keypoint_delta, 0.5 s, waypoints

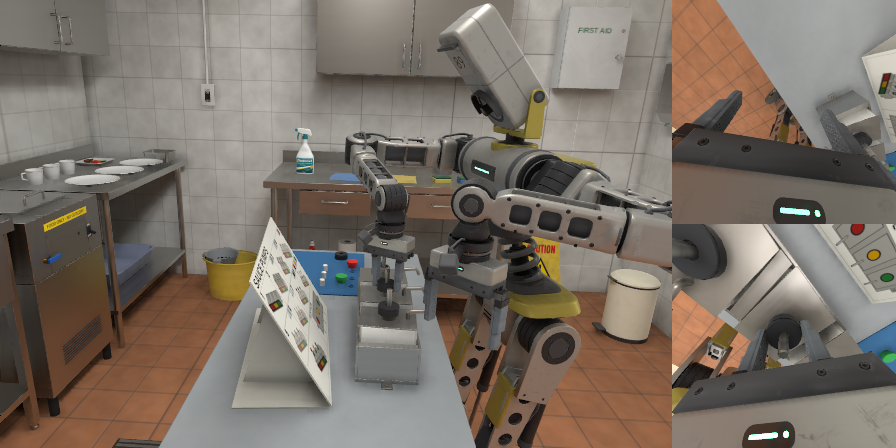R 132 457 1053, 0 100 0, -83 0 55, 46. L 210 375 696, -1 100 0, -67 0 74, 110. Base. Camera 607, 1 29 96, 100 -2 0

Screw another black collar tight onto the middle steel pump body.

R499500500459500481541500520 L500500500 B500500500
